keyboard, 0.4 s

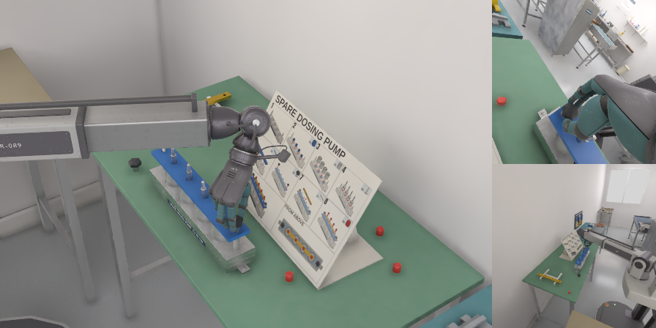R -35 1080 1147, 1 100 0, -54 0 -84, 31, tips 14 23 122, 24 70 123, 6 69 123, -8 28 65, -17 31 57. Base. Camera 1220, -1 63 78, 100 1 0

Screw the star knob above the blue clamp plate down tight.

> d1 q37 z14 thumb 1 -7 0 index 0 8 0 middle 0 10 0 ring 0 0 4 little 0 0 5
